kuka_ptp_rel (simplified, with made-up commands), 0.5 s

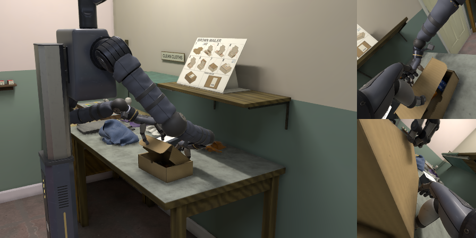R joints 33 24 -59 63 107 -58 -96, 459 -41 45, -4 34 -94, -12 93 34, 87, tips 15 -4 124, 21 98 125, 4 97 125, -12 98 122, -27 97 106. L joints -15 12 -53 126 -31 -60 31, 319 -36 165, 26 -11 -96, -88 39 -28, 58, tips 16 -12 124, 21 -84 126, 4 -85 125, -13 -85 122, -27 -84 111. Torso joints 829. Base. Camera -382 -1458 651, 49 84 -24, 86 -50 0

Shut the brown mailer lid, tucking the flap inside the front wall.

R: PTP_REL {A1 0.04, A2 -0.06, A3 0.02, A4 -0.17, A5 0.04, A6 -0.07, A7 -0.08}
R: GRIP(86.9)
L: PTP_REL {A1 2.90, A2 0.39, A3 1.13, A4 -5.82, A5 2.63, A6 2.71, A7 1.86}
L: GRIP(65.5)
L: SET_thumb({thumb_x -0.2, thumb_y 3.9, thumb_z 0.0})
L: SET_index({index_x -0.1, index_y -2.2, index_z 0.0})
L: SET_middle({middle_x 0.5, middle_y -2.2, middle_z 0.0})
L: SET_ring({ring_x 0.0, ring_y -1.8, ring_z 0.0})
L: SET_little({little_x 0.9, little_y 0.4, little_z 0.6})
